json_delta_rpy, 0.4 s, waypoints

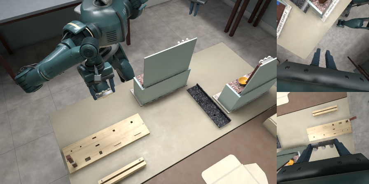R 361 -377 367, 22 -10 -97, -42 -91 0, 71. L 398 342 380, 0 0 -100, -100 0 0, 18. Base. Camera 764 -686 1039, -35 48 -81, 81 59 0

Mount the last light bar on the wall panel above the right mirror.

{"right": {"position": {"x": 9.4, "y": 85.6, "z": 63.7}, "grip": 0.59}, "left": {"position": {"x": 0.0, "y": 0.1, "z": 0.1}}}
